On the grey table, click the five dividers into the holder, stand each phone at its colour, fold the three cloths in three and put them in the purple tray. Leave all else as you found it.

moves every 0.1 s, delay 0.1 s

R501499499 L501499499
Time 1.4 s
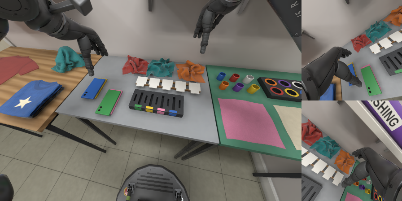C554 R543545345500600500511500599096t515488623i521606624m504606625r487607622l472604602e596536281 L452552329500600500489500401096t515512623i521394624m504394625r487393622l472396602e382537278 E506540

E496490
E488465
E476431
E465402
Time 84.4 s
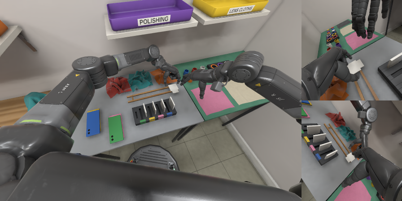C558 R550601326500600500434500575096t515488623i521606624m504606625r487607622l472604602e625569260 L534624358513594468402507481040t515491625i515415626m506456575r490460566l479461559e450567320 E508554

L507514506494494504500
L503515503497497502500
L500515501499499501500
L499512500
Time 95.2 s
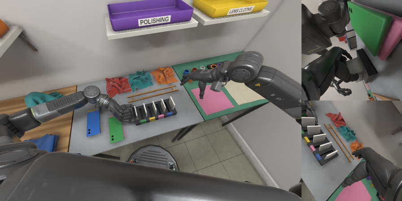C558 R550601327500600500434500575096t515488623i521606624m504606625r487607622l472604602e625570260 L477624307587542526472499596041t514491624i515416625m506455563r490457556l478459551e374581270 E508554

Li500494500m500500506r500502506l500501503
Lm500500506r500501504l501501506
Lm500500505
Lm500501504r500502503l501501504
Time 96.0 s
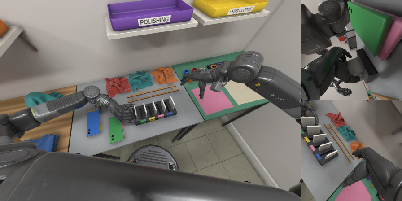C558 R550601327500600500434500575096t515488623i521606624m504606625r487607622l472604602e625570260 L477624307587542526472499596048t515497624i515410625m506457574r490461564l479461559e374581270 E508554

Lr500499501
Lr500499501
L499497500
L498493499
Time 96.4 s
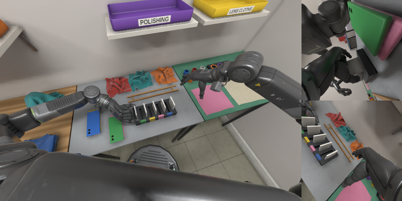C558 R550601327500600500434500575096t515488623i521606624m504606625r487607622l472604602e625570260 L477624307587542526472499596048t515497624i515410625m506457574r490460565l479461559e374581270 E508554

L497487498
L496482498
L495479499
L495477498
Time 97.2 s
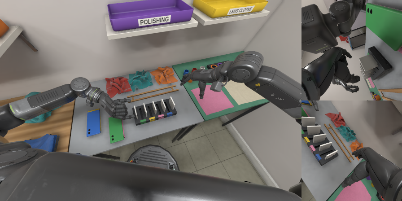C558 R550601327500600500434500575096t515488623i521606624m504606625r487607622l472604602e625570260 L473608305587542526472499596048t515497624i515410625m506457574r490460566l479461559e370572267 E508554

L498490499
hold
hold
hold
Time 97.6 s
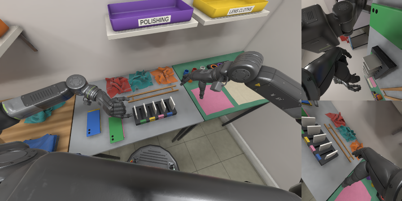C558 R550601327500600500434500575096t515488623i521606624m504606625r487607622l472604602e625570260 L472605305587542526472499596048t515497624i515410625m506457574r490460566l479461559e369571267 E508554

B498498504
B490493515
B480485530
B471476545
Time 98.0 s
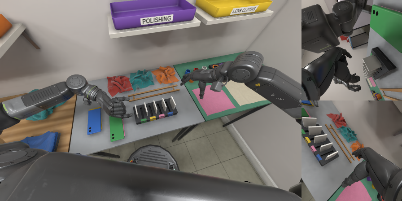C558 R550602326501600500434501575096t515488623i521606624m504606625r487607622l472604602e626569258 L473606305587542526472500596048t515497624i515410625m506457574r490460566l479461559e370570268 E508554

L502497494 B463469556
B458465564
B456463568
B456462569
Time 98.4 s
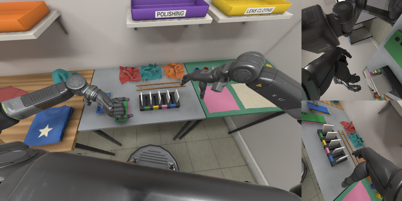C558 R551601327500600501434500575096t515488623i521606624m504606625r487607622l472604602e625569260 L473605305587542526472499596048t515497624i515410625m506457574r490460566l479461559e369570273 E508554

B458464566
B464469558
B470475547
B478483533
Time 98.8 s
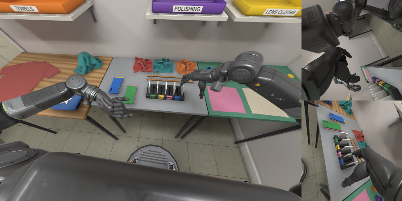C558 R550601327500600501434500575096t515488623i521606624m504606625r487607622l472604602e625570261 L472605306587542526472499596048t515497624i515410625m506457574r490460566l479461559e369571272 E508554

B489491518
hold
hold
hold
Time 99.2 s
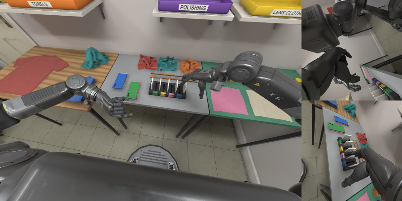C558 R550602327500600500434500575096t515488623i521606624m504606625r487607622l472604602e625570261 L472605306587542526471499596049t515497624i515410625m506457574r490460566l479461559e369571267 E508554

hold
hold
hold
hold
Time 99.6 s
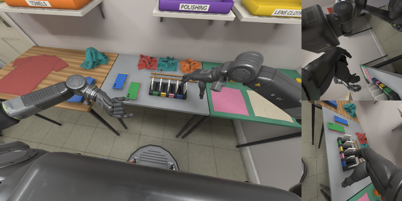C558 R550601327500600500434500575096t515488623i521606624m504606625r487607622l472604602e625570261 L472605305587542526472499596049t515497624i515410625m506457574r490460566l479461559e369571267 E508554

hold
hold
Ri499500500m500493500r500499500
Ri497500500m500467494r500480501l501492504
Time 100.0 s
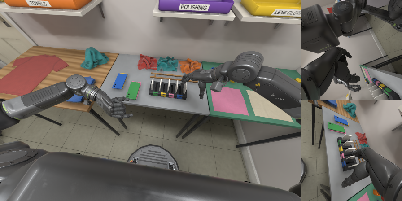C558 R550601327500600500434500575096t515488623i521606624m504605625r487606622l472604602e625570260 L472605305587542526472499596049t515497624i515410625m506457574r490460566l479461559e369571267 E508554

Ri495500500m501445473r501448487l503463506
Ri495500500m502449457r502437457l507439486
Rm502472461r502458447l506447460
Rr502486461l505473456
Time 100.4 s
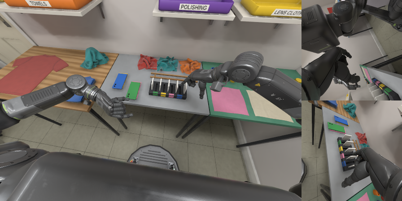C558 R550601327500600500434500575073t515488623i516605624m505547591r489544594l476552600e625570260 L472605305587542526472499596049t515497624i515410625m506457574r490460566l479461559e369570267 E508554

Rm500497492r501499487l501496474
Rm500500494r500500498l500500491
Rr500500498
Rr500501497l500500498
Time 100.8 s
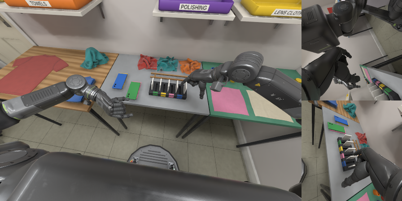C558 R550601327500600500434500575072t515488623i515605624m506543576r490540569l479539563e625570260 L472605305587542526472499596049t515497624i515410625m506457574r490460566l479461559e369571267 E508554

Rr500500498l500500498
Rr500500498
Rr500500499l500500498
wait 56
R501500502500503500500t500502501i500494502 L498500504500497500500t500502500i500497500
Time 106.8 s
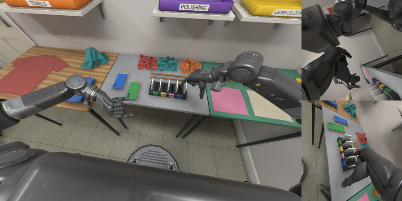C558 R550601327500600500434500575072t515488623i515605624m506544574r490540566l478539560e625570260 L472605305587542526472499596049t515497624i515410625m506457574r490460566l479461559e369571267 E508554

R501501505500506500500t500507502i500487502 L495501509500494500500t500504500i500495500
R501502507500508500500t500512501i500485501 L492502513500492500500t500504500
R501503509500510500500t500513501 L490503516499490501500
R502504511500513500500i500497500 L488504520499487501500
